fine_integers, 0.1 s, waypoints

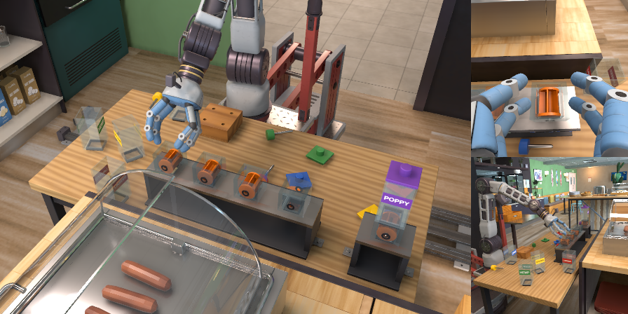R 891 115 182, 76 8 -65, 11 -99 0, 54, tips 18 -35 147, 18 35 147, -18 34 147, -18 -34 147. Base. Camera 1538 699 865, -65 -40 -65, -52 86 -1
89069,11516,18175,-28060,-1543,-12942,5401,1811,-3494,14681,1842,3506,14672,-1842,3438,14690,-1842,-3390,14691,0,0,0

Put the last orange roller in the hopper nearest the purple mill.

89092,11613,19375,-28059,-1542,-12941,5367,1811,-3481,14676,1842,3462,14669,-1842,3407,14702,-1842,-3427,14696,3,-33,-1
